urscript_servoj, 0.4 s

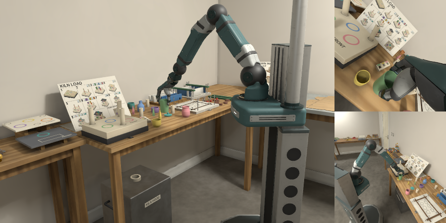R joints 39 29 115 -2 0, 498 -332 938, 0 -1 -100, 78 -62 1, 47, tips 15 14 124, 21 76 125, 4 76 125. Torso joints 650. Base. Camera 382 1352 1326, 6 -97 -25, -100 -5 -3
servoj([0.6764, 0.5062, 2.0135, -0.0299, -0.0057])
rq_move(131)
set_thumb([0.015, 0.014, 0.124])
set_index([0.021, 0.076, 0.125])
set_middle([0.004, 0.076, 0.125])
set_torso([0.650])
set_base([0.000, 0.000, 0.0000])

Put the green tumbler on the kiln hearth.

servoj([0.5209, 0.3968, 1.9886, 0.1060, 0.0027])
rq_move(169)
set_thumb([0.016, 0.024, 0.123])
set_index([0.020, 0.069, 0.124])
set_middle([0.004, 0.074, 0.124])
set_base([0.000, 0.000, 0.0001])
